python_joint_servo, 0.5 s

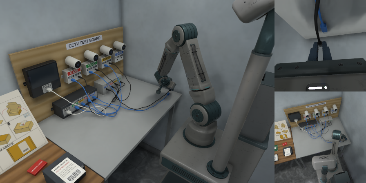R joints 19 27 -9 129 -85 38 144, 393 -331 55, -5 -72 -70, 100 -6 0, 11. Torso joints 421. Base. Camera -84 785 717, 49 -71 -51, -81 -59 3
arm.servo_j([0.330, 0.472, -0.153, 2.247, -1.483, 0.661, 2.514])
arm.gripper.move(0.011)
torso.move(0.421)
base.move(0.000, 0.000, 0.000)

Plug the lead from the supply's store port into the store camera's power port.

arm.servo_j([0.453, 0.400, -0.031, 2.082, -1.199, 0.475, 1.863])
arm.gripper.move(0.000)
